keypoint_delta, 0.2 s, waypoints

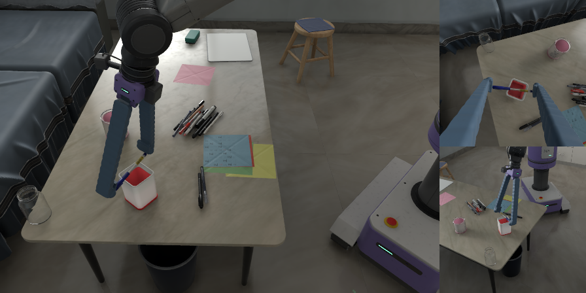R -232 638 618, -26 96 12, 42 0 91, 142. Camera 1264, 1 68 74, 100 -1 0

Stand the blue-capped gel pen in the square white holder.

R500513501503500504499499496
